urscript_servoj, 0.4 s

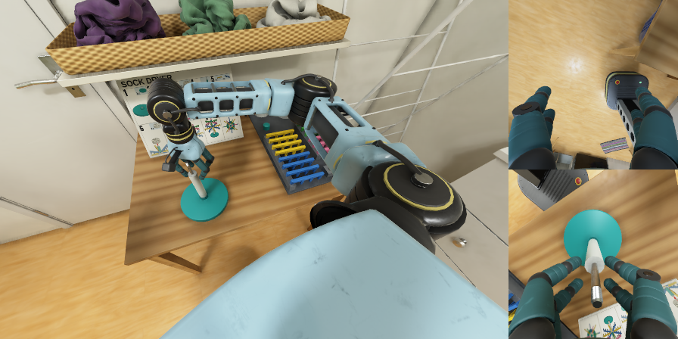R joints 84 34 -81 103 -93 95 -153, 450 -89 159, 0 3 -100, 75 66 2, 31, tips 18 -23 131, 19 24 131, -19 23 131, -19 -23 131. L joints 22 103 -10 123 -73 93 -60, 354 379 236, 0 0 -100, 0 -100 0, 112, tips 19 66 131, 19 -66 131, -19 -66 131, -19 66 131. Torso joints 630. Base. Head -38 54. Camera 111 -44 570, 46 -36 -81, -62 -79 0
servoj([1.4627, 0.5978, -1.4091, 1.8055, -1.6262, 1.6624, -2.6691]) # right
rq_move(185) # right
set_thumb([0.018, -0.023, 0.131]) # right
set_index([0.019, 0.024, 0.131]) # right
set_middle([-0.019, 0.023, 0.131]) # right
set_ring([-0.019, -0.023, 0.131]) # right
servoj([0.3813, 1.7979, -0.1765, 2.1422, -1.2773, 1.6317, -1.0525]) # left
rq_move(0) # left
set_thumb([0.019, 0.066, 0.131]) # left
set_index([0.019, -0.066, 0.131]) # left
set_middle([-0.019, -0.066, 0.131]) # left
set_ring([-0.019, 0.066, 0.131]) # left
set_torso([0.630])
set_base([0.000, 0.000, 0.0000])
set_head([-0.6625, 0.9428])

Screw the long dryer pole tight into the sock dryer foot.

servoj([1.4658, 0.5893, -1.4136, 1.7968, -1.6309, 1.6641, -2.7787]) # right
set_thumb([0.018, -0.024, 0.131]) # right
set_base([0.000, 0.000, -0.0001])
